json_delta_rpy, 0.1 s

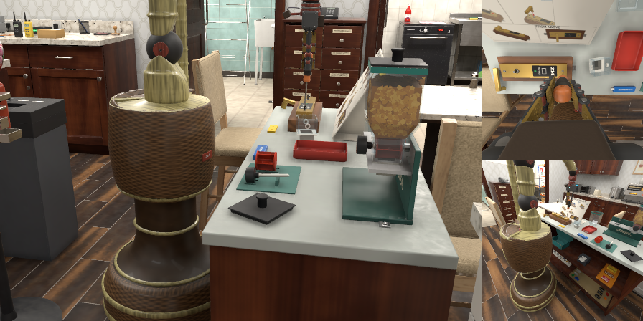R 492 211 999, 0 1 -100, 34 -94 -1, 31. Base. Camera 1109 -1416 1241, -45 83 -33, 88 48 0

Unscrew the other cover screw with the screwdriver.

{"arm": {"position": {"x": -0.3, "y": 0.8, "z": 0.9}, "rotation": {"roll": 0.0, "pitch": -0.1, "yaw": 9.5}, "grip": 0.00}}
